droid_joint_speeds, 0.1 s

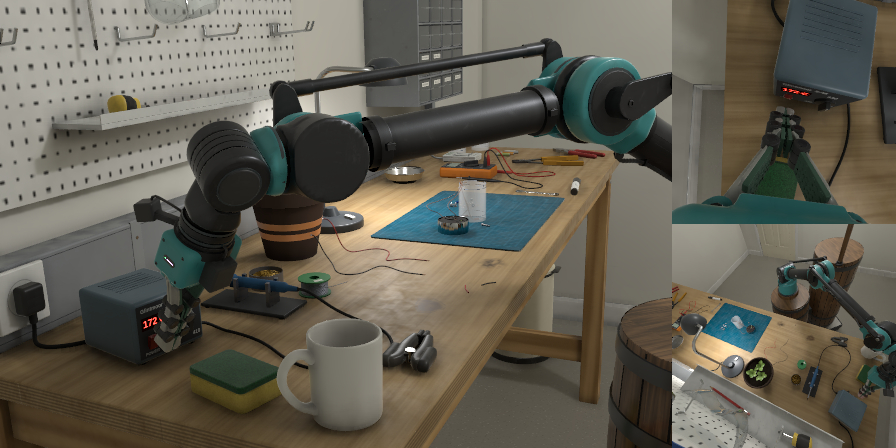R joints -98 62 94 -28 77 67, 201 912 898, 42 28 -86, 55 -84 0, 0. Camera -668 965 1251, 92 -29 -25, -31 -95 -4

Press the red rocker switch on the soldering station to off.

[0.04, 0.09, -0.08, 0.01, -0.02, -0.04, 1.00]
